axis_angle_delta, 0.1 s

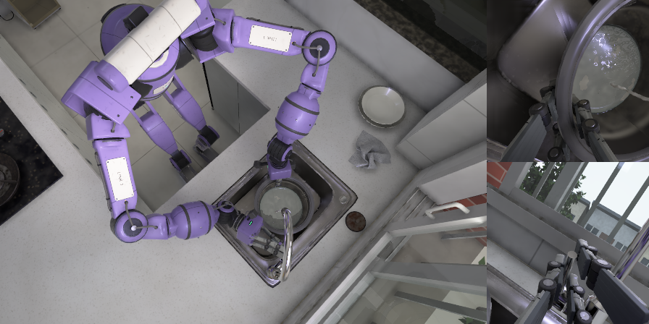R 761 -77 921, 96 24 13, 19 -92 33, 10. L 570 111 798, 21 -12 -97, 80 -55 24, 11. Camera 681 -185 1984, -22 20 -95, 69 72 0

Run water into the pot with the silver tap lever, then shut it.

right position: -0.5 -0.3 -0.5; rotation: 0.53 0.83 0.17 2.2; gripper: 0.0
left position: 0.0 -0.1 0.3; rotation: -0.47 -0.88 -0.01 1.3; gripper: 0.0
